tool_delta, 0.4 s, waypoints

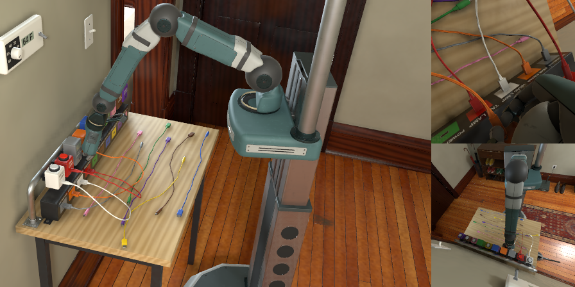R -333 1090 1532, -29 73 61, -14 60 -79, 0, tips 22 36 107, 19 55 108, 6 45 63. Base. Camera 1216, 6 55 83, 99 -11 0

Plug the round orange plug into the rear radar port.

R488498503500501502500t499524482i505478483m500500500 B500500499
